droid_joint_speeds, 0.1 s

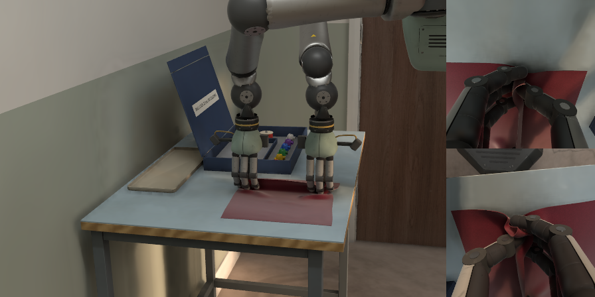R joints 84 -14 -117 97 -64 -9 103, 311 122 17, -1 2 -100, -12 99 2, 0, tips 0 -4 140, 23 -4 141, 0 12 146, -23 2 143. L joints 87 26 -118 95 -61 -5 -106, 496 143 16, 0 1 -100, 10 -99 -1, 0, tips 0 3 141, 23 -1 142, 0 -13 145, -23 -5 143. Torso joints 782. Base. Camera -16 1508 535, 37 -88 -28, -92 -38 -4

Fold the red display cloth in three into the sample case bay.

[0.18, -0.01, 0.14, 0.19, -0.19, 0.05, 0.10, 1.00, 0.000, -0.031, 0.013, 0.000, 0.009, 0.010, 0.000, 0.009, 0.004, 0.000, 0.020, 0.011, 0.15, 0.13, 0.11, 0.19, -0.11, 0.10, 0.11, 1.00, 0.000, 0.031, 0.022, 0.000, -0.019, 0.010, 0.000, -0.020, 0.012, 0.000, -0.020, 0.010, 0.001, 0.000, 0.000, 0.00]
